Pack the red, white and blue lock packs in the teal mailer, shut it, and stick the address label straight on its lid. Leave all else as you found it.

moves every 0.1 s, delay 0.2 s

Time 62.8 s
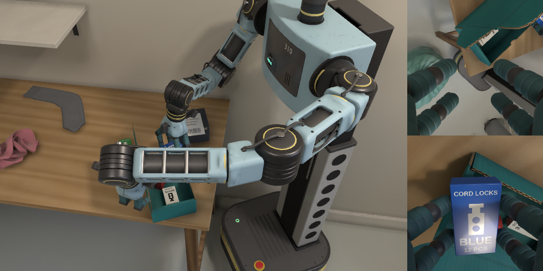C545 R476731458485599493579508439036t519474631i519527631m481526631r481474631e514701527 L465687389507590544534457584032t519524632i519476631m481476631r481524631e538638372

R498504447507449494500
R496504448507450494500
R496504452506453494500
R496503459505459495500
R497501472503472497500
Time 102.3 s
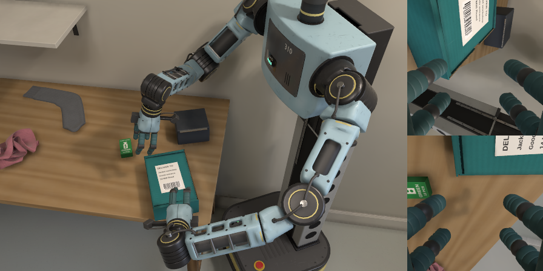C545 R453719457472596493523500403051t519466631i519533631m481533631r481467631e501692525 L487725406503543590494410543050t519533631i519467631m481467631r481533631e557677370

done
